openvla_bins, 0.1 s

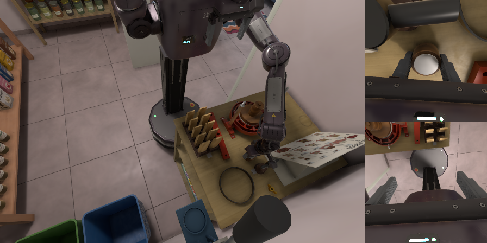R 140 -277 558, -7 48 88, -93 29 -23, 110. L 351 179 877, -7 47 88, -98 13 -15, 48. Base. Camera 1618, 6 -48 -87

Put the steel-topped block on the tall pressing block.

128 128 128 128 128 128 255 130 112 121 127 131 132 89 128 128 128
